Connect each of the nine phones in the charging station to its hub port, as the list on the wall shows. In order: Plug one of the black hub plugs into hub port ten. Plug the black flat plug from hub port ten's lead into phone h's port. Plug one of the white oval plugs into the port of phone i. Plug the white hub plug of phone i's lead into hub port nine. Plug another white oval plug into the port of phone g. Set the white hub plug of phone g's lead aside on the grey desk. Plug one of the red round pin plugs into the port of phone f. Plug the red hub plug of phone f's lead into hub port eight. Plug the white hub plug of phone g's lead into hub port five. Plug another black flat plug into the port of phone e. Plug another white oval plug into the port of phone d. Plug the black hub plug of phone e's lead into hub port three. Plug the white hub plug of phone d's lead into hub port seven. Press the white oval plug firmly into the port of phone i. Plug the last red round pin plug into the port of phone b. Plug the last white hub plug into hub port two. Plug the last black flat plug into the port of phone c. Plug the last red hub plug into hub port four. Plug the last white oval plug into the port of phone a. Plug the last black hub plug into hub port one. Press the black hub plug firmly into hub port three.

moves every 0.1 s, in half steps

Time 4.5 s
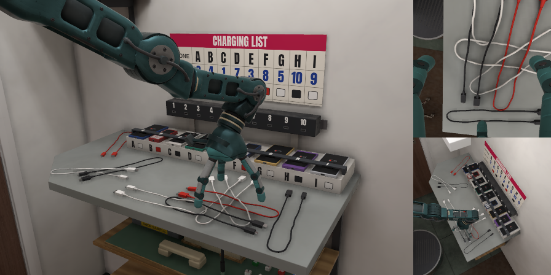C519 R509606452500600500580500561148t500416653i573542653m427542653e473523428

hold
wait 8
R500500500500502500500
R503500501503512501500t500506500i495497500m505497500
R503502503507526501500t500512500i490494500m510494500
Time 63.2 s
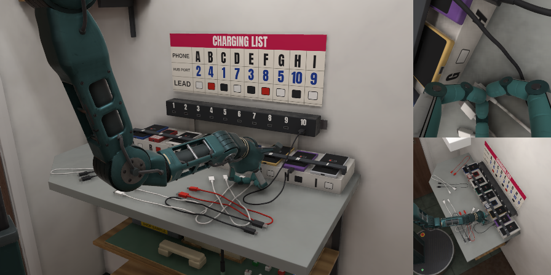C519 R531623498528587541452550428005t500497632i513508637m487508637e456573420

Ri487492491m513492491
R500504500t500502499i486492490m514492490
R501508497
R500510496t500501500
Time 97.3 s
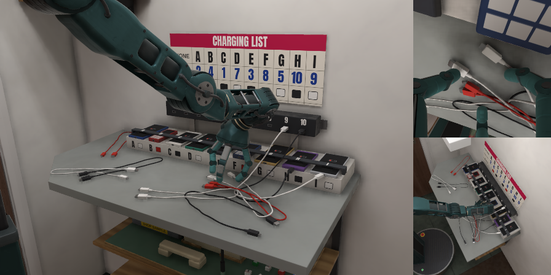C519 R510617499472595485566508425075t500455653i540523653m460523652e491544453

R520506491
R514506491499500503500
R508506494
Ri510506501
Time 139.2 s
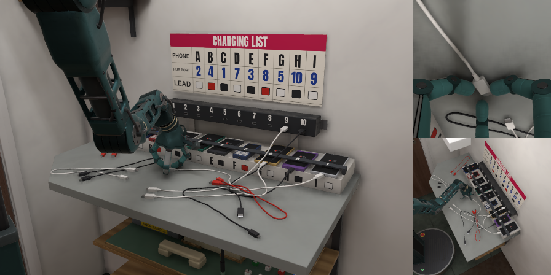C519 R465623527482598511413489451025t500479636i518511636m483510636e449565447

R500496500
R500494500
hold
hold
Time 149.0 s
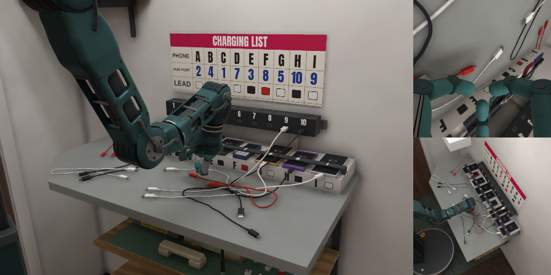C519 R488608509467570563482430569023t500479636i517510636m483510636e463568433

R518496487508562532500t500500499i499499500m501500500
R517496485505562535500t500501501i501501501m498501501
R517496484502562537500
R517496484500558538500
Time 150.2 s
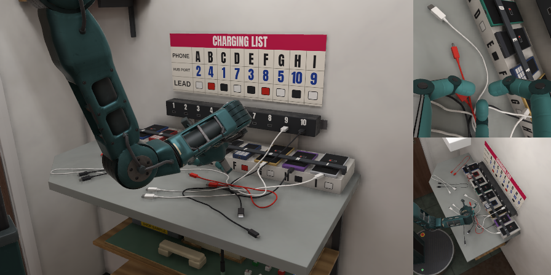C519 R503606498510570571599483503022t500480636i516509636m483510636e460572421

R525500482490552549500
R524500480488550550500
R523498478488550550500
R526498479489550547500
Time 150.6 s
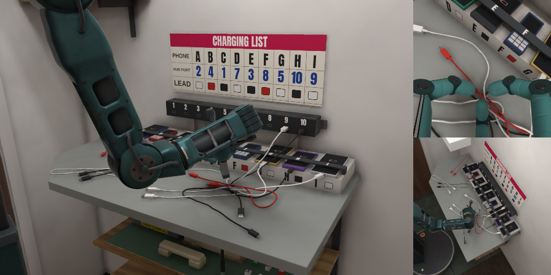C519 R507606494508578562594514470022t500480636i516509636m483510636e463571420

R524498480489548547500
R522498481492544544500
R517498484493538536500
R512500488495528527500
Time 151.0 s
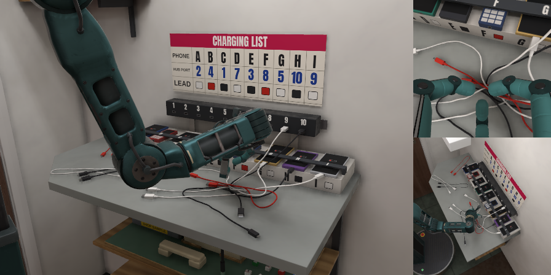C519 R512605489499584554566541437022t500480636i516509636m483510636e465571419

R509500491496518520500
R505500496498510510500
R502500499
R500500500500500500500
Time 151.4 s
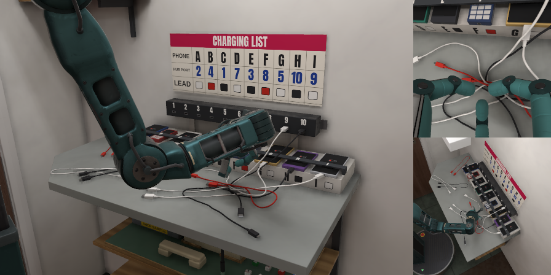C519 R513605488496585552556545431022t500480636i516509636m483510636e465571418

hold
B500500501
B500500510
B500500526
R499500503 B500500544
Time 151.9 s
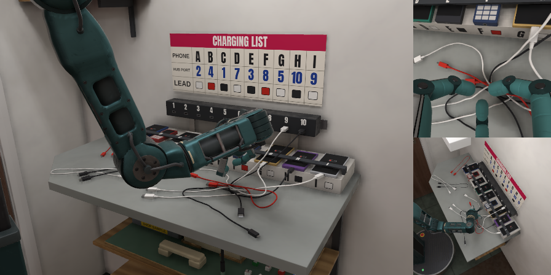C519 R510605490494585552558546433022t500480636i516509636m483510636e465571420

B500500556
B500500563
R498500501 B500500562
B500500556
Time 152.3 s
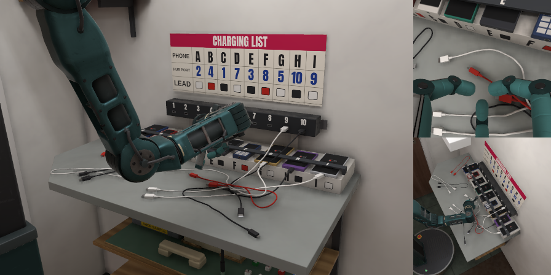C519 R494605503486585551568545443022t500480636i516509636m483510636e460571426

B500500543
B500500526
hold
R504500497
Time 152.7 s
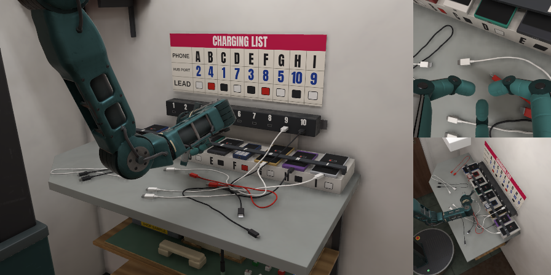C519 R482605510481585549574545450022t500480636i516509636m483510636e457571429

hold
hold
hold
hold
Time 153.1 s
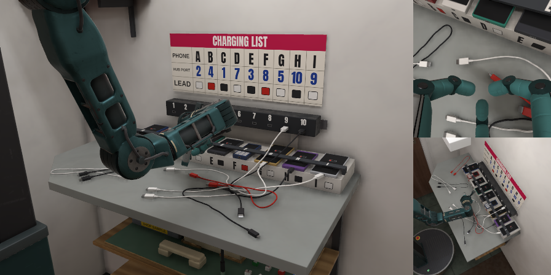C519 R483605509481585549574545450022t500480636i516509636m483510636e457571429

R509506489495500507500
R517512477488500514500
R526516470483500521500
R530520466479500523500
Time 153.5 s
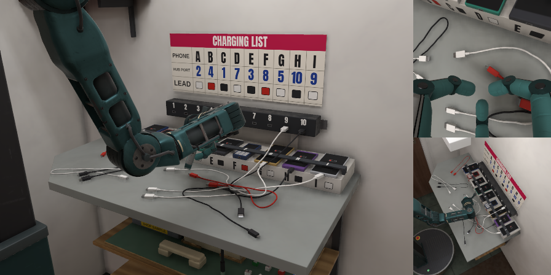C519 R486608505473586542569548447022t500480636i516509636m483510636e462569431

R526518470482500519500
R518512481488500514500
R507506491493500507500
hold
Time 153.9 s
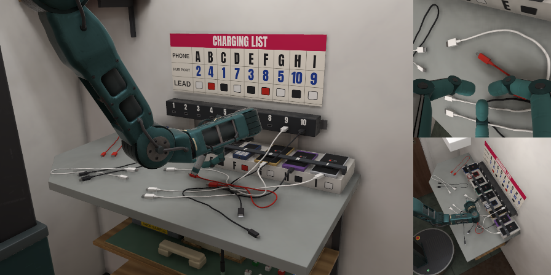C519 R490610500463586534564550442022t500480636i516509636m483510636e468567433

hold
hold
R498504514
R494510527
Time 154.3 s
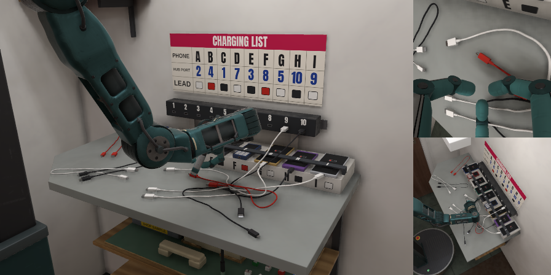C519 R489611501463587534564550442022t500480636i516509636m483510636e468567433

R491518540500498500500
R488524546
R490528542500496500500
R490532534
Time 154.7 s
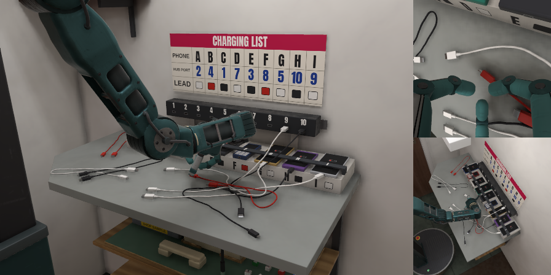C519 R487616510462587532565550443022t500480636i516509636m483510636e470564439

R495532523
R498530512
R499524506
R500518502t500503500i498499500m502499500
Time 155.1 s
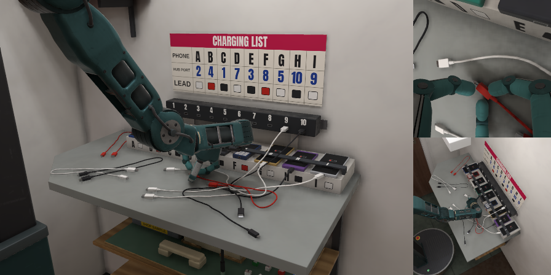C519 R486622513462587532565550443022t500480636i516509636m483510636e472562443

Rt500505500i496498500m504497500
Rt500505500i496498500
R500504500t500505500i496498500m504498500
Rt500504500i496498500m504497500
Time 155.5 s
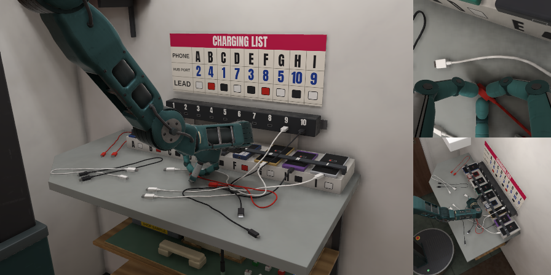C519 R486623513462587532566550443013t500486636i513508637m486508637e473561443

R498504500t500504500i500500499m500500499
Rt500504500i500500499m500500499
Rt500505500m500500499
Rt500505500
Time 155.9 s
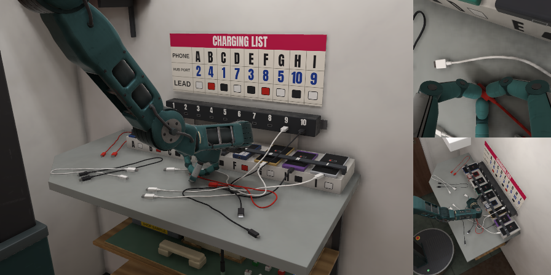C519 R486623513462587533566550443011t500490636i513508636m486508636e473561443

Rt500501499i497498499m503498499
Rt500502498i495497497m505497497
Rt500501498
hold
Rt500501498i494497496m506497496
Rt500501499i494496496
Rt500502499i493496495m507496495
Rt500502499i492495495m508496495
Ri491495494m508495494
R500500500t500501499m509495494
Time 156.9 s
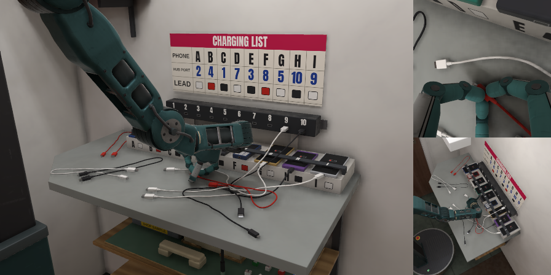C519 R486623513462587533566550443007t500495633i513508636m487508636e473561443

Rt500501499i490494493m510494493
Rt500502499
Rt500502499i489494492m511494492
Ri488493491m512493491
Rt500501499
R500502500
R501504496
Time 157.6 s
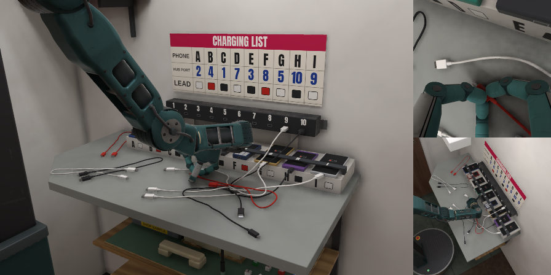C519 R486623513462587533565550443005t500498631i513508636m487508636e473561443

R501508494
hold
hold
hold
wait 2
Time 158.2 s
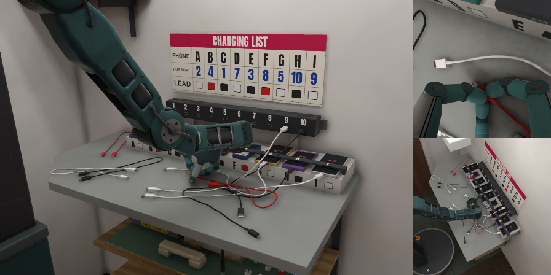C519 R486623513462587533566550443005t500498631i513508636m487508636e473561443

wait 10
R499502496t500501499i487492490m513492490
R499496496t500502499i486492489m514492489
R499488496500504500500
R497480494500510500500
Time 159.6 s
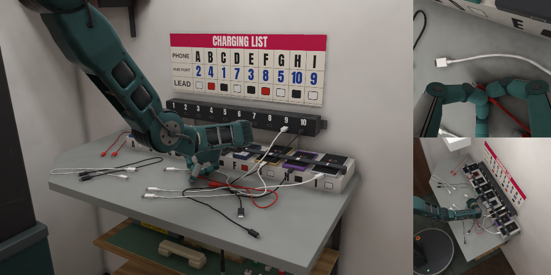C519 R486622512463587533565549442004t500499630i513508636m487508636e471563441

R501472492500524500500
R507468493500538500500
R518470496498546500500
R526474500498550500500
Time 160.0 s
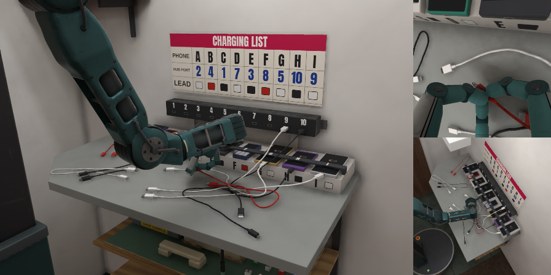C519 R488616511470587539552549430004t500500630i513508636m487508636e463568433

R533476504500552500500
R535480505500552498500
R535482505500550498500
R535486503502550498500
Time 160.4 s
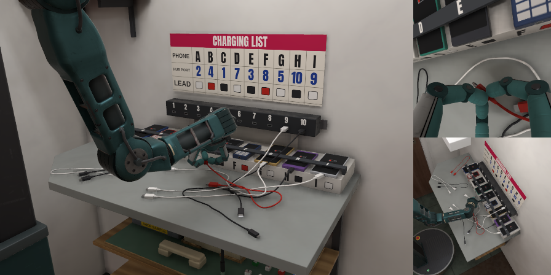C519 R496611512489588547518548414004t500500630i513508636m487508636e456572427

R537494503502552498500
R536502501500552498500
R534508501500546500500
R528512500502538500500
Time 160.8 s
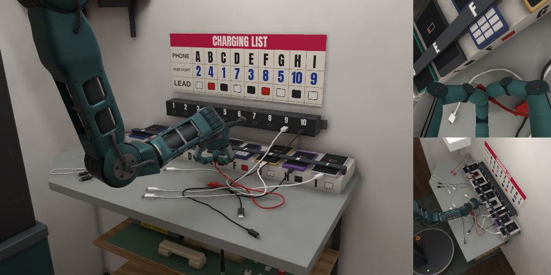C519 R504610513506588548489548413004t500500630i513508636m487508636e451573424

R522514499502528498500
R516510498502522498500
R520504495502522498500
R527500492500524498500
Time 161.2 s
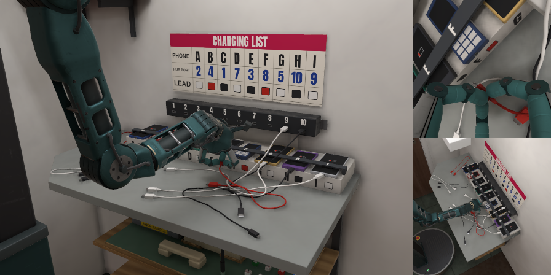C519 R510613512518587547469550419004t500500630i513508636m487508636e449573423

R529498490500526500500
R529498490500526500500
R525494495500522500500
R520490499500516500500
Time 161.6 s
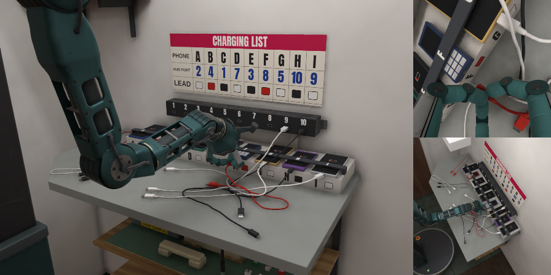C519 R516612510525587543455550426004t500500630i513508636m487508636e449573424

R512492500
hold
hold
hold
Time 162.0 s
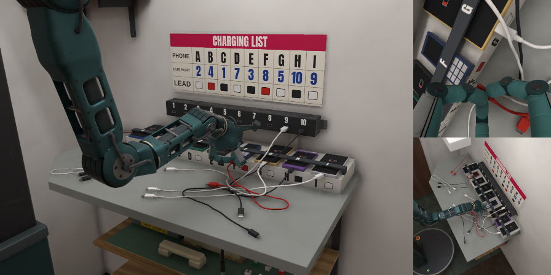C519 R518611510527587542453550427004t500500630i513508636m487508636e449573425

R503500506500502498500
R505500509
R505500509500502500500
R503500508
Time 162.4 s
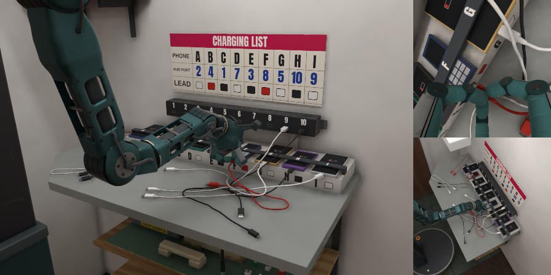C519 R519611512528587541452550428004t500500630i513508636m487508636e450573426

R503498506
hold
hold
R500502502
R501502504
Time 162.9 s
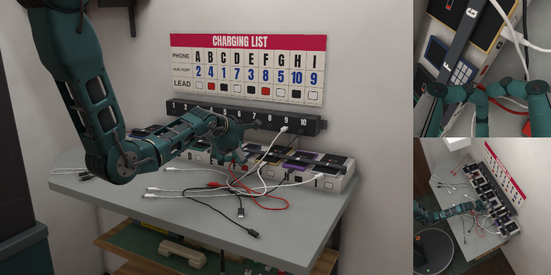C519 R519611513528587541452550428004t500500630i513508636m487508636e451573427

R503500504
R503500504
R503500504
R503498504
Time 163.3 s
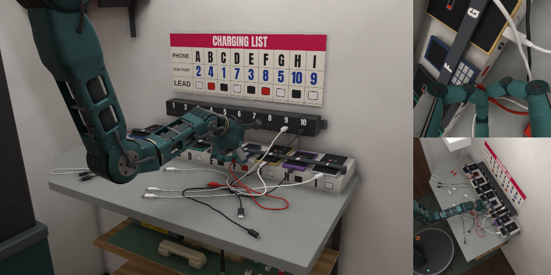C519 R519611513528587541452550428004t500500630i513508636m487508636e451572427

hold
hold
Rt500501499i483490487m517490487
R503500504t500503497i481489484m519489484
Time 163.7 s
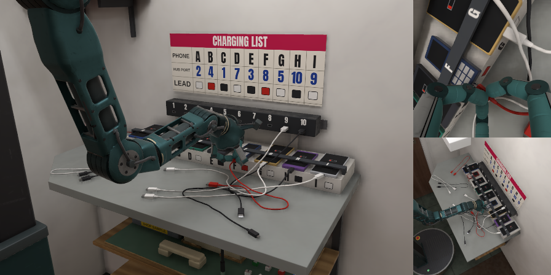C519 R519611513528587541452550428004t500500630i513508636m487508636e451572427

R505500505i481489483
R505498507502500498500m519489483
R505498509511500492500t500501500
R505498509520500487500
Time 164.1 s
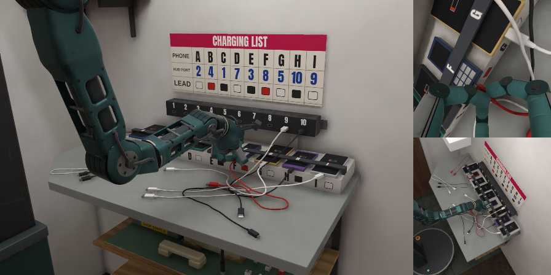C519 R520611514531584545454555430006t500503627i513508636m487508636e451572427

R505496509524500485500
R506494511524500485500
R508496513520500487500
R510496511515500490500
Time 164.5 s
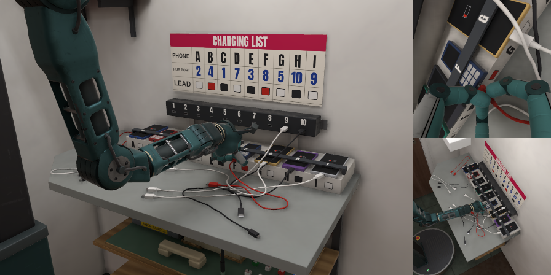C519 R520610515538572558460569440006t500503628i513508636m487508636e448573423

R509498509509502493500
R507500505
hold
hold
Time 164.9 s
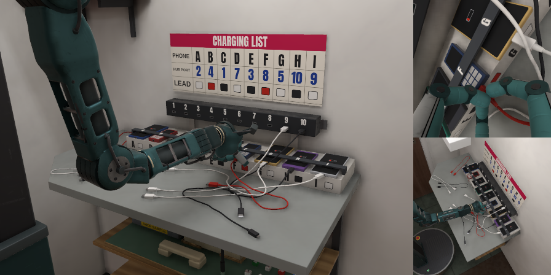C519 R521610516540570559461571442006t500503628i513508636m487508636e447574423

R503500504t500498501i482490485m518490486
R500500502t500490505i490494492m510494493
Rt500481508i500500499m500500499
Rt500481507i504502500m497502500
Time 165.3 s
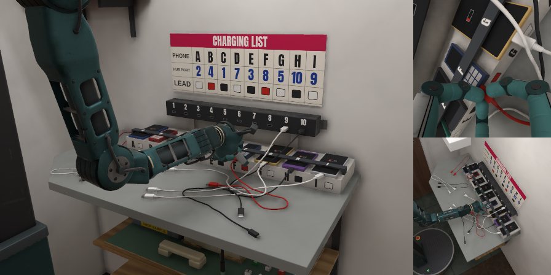C519 R521610516540570559461571442008t500494632i513508636m487508636e447574423

Rt500487504m496502500
R498500498i504503501m496502501
R497498494i502501501m498501501
R497496492
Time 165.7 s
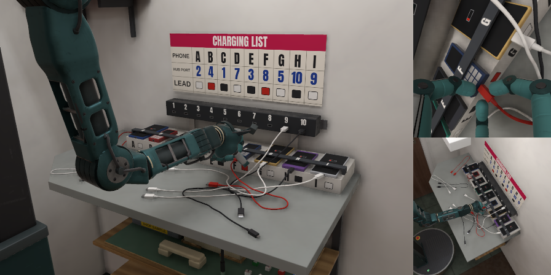C519 R521610516540570559461571442022t500481636i517510637m483510636e447574422

R497496496
Ri499500499
hold
hold
R500490498
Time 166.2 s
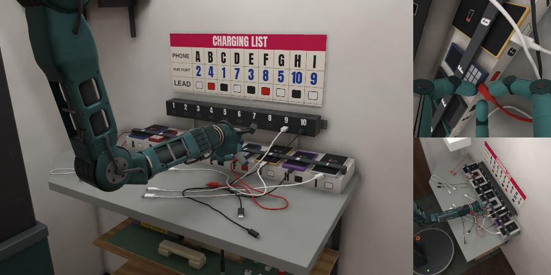C519 R520610515540570559461571442022t500481636i517510636m483510637e447574422

R497480496
R495470493
R490464489498498502500t500497500i503502500m498501499
R477470481495492505500t500491500i507504500m493504499
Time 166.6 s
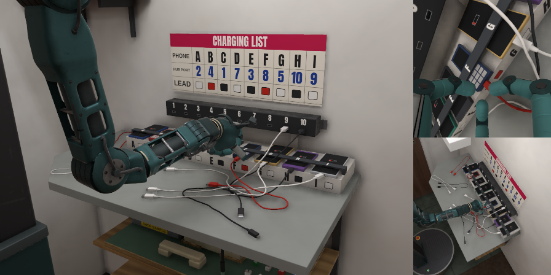C519 R519605514540570559461571442022t500481636i517510636m483510637e445574420

R462480473489486508500t500487502i512507503m488507502
R441484464482476515500t500486507i515509510m485509510
R425486456476468519500t500483515i516509516m484509516
R428502457472466520500t500487514i512507513m488507513
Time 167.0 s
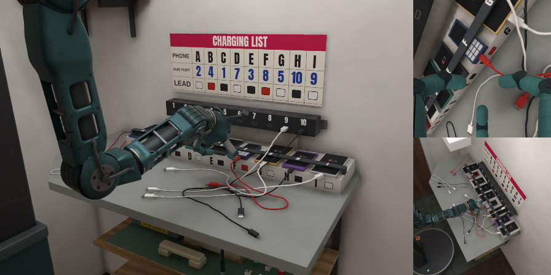C519 R509600507526579556464562430052t500466641i530517642m470517642e441575415

R443520467472470520500
R470534484478480515500
R489538495487490510500t500499500
R498524500495496505500
